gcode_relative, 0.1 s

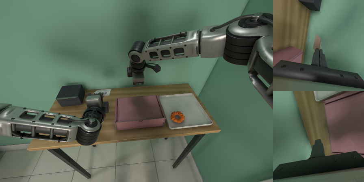R 582 -78 158, 34 -1 -94, -94 2 -34, 0. L 505 97 164, 97 -2 -26, 26 -1 97, 0. Base. Camera 122 -12 527, 73 -11 -68, -14 -99 0

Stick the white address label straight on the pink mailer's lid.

T2 G91 G1 X-8.7 Y-21.6 Z-1.3
